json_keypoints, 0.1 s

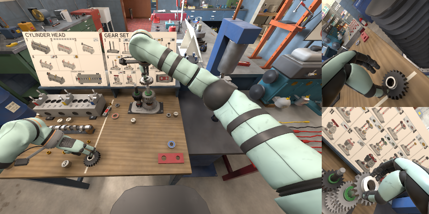R 618 64 241, -1 -1 -100, 100 0 -1, 33, tips 13 15 104, 21 60 105, 6 61 105. L 303 318 71, 0 0 -100, 0 100 0, 41, tips 13 -12 105, 21 -66 106, 5 -66 106. Base. Head -1 41. Camera 143 1 548, 66 -2 -75, -2 -100 0
{"right": {"points": [619.0, 65.6, 360.5, 591.0, 64.5, 240.9, 644.0, 64.4, 240.2], "thumb": [13.5, 15.2, 104.3], "index": [20.8, 60.2, 105.3], "middle": [5.6, 61.4, 105.0]}, "left": {"points": [302.6, 318.2, 191.2, 302.9, 348.3, 71.0, 302.7, 287.1, 71.3], "thumb": [12.8, -12.2, 104.6], "index": [20.5, -65.9, 105.7], "middle": [5.0, -66.1, 105.7]}, "base": [0.0, 0.0, 0.000], "head": [-0.022, 0.720]}

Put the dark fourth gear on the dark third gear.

{"right": {"points": [617.7, 65.4, 360.0, 598.6, 64.6, 240.0, 636.6, 64.6, 240.0], "thumb": [17.2, 51.0, 90.3], "index": [18.1, 42.5, 100.1], "middle": [4.8, 43.5, 98.0]}, "left": {"points": [301.9, 318.1, 191.4, 302.2, 348.2, 71.3, 302.0, 286.9, 71.6], "thumb": [12.9, -12.1, 104.6], "index": [20.5, -66.6, 105.7], "middle": [5.0, -66.0, 105.7]}}
